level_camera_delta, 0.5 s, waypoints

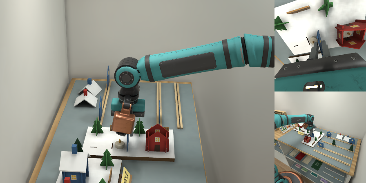R -17 811 1354, 0 100 0, 100 0 -4, 14. Base. Camera 893, 1 44 90, 100 -2 0

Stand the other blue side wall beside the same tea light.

R500475500500500500499 B500500500
